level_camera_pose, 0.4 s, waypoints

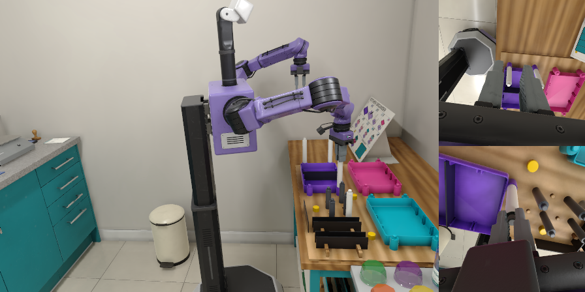R 456 549 1270, 1 100 0, 29 0 -96, 11. L 399 330 1737, 0 100 0, 97 0 -24, 25. Base. Camera 1550, -3 33 94, 100 9 0
R614637568501600500529500404011 L600582684500600500597500476025 B500500500

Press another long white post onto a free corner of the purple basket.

R614636567500600500529500404000 L601583684500600500597501476025
